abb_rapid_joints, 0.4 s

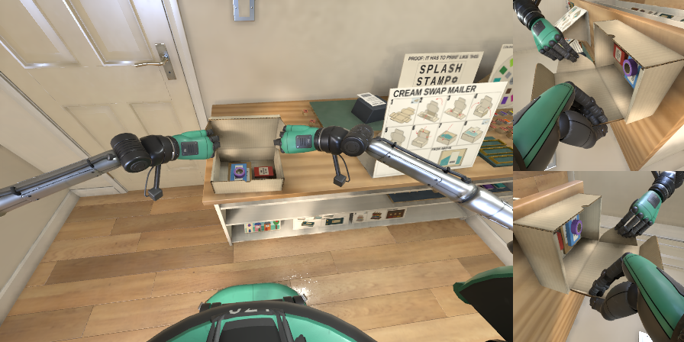R joints 40 60 -47 116 69 -31 -72, 539 -129 940, 82 8 -57, -10 100 0, 0, tips 12 35 124, 21 47 124, 7 53 125, -10 43 56, -22 42 51. L joints 59 64 -70 119 52 -25 -48, 534 120 937, 82 -2 -58, 4 100 2, 0, tips 14 -37 124, 21 -50 124, 4 -55 125, -12 -58 120, -28 -57 109. Torso joints 263. Base. Head -4 45. Camera 125 -6 1311, 63 -5 -78, -7 -100 1
T_ROB_R: MoveAbsJ [40.2,59.8,-46.8,116.3,68.7,-30.9,-72.5], vmax, fine, tool0;
T_ROB_R: g_MoveTo 0.0;
T_ROB_R: Set_thumb [12.4,35.2,124.0];
T_ROB_R: Set_index [20.9,46.9,123.6];
T_ROB_R: Set_middle [6.8,52.9,125.1];
T_ROB_R: Set_ring [-9.8,43.2,56.1];
T_ROB_R: Set_little [-21.9,42.2,51.0];
T_ROB_L: MoveAbsJ [59.0,63.9,-69.7,118.9,52.5,-25.4,-48.2], vmax, fine, tool0;
T_ROB_L: g_MoveTo 0.1;
T_ROB_L: Set_thumb [14.2,-37.3,123.7];
T_ROB_L: Set_index [20.7,-49.7,124.1];
T_ROB_L: Set_middle [3.9,-55.1,125.2];
T_ROB_L: Set_ring [-12.3,-58.4,120.5];
T_ROB_L: Set_little [-27.7,-57.1,109.3];
Set_torso [262.9];
Set_base [0.0,0.0,0.0];
Set_head [-3.9,44.9];

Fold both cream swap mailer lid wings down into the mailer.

T_ROB_R: MoveAbsJ [24.6,48.5,-37.5,124.1,21.9,-39.0,-36.8], vmax, fine, tool0;
T_ROB_R: Set_thumb [16.7,54.4,116.9];
T_ROB_R: Set_index [21.1,40.8,120.4];
T_ROB_R: Set_middle [5.7,44.5,120.7];
T_ROB_R: Set_ring [-9.8,43.3,55.8];
T_ROB_R: Set_little [-21.6,42.2,51.1];
T_ROB_L: MoveAbsJ [39.5,53.8,-56.0,125.0,8.6,-42.1,-14.2], vmax, fine, tool0;
T_ROB_L: g_MoveTo 0.0;
T_ROB_L: Set_thumb [18.0,-55.3,116.6];
T_ROB_L: Set_index [19.7,-42.7,121.1];
T_ROB_L: Set_middle [4.5,-46.3,120.7];
T_ROB_L: Set_ring [-12.2,-58.5,120.7];
T_ROB_L: Set_little [-27.7,-54.1,108.3];
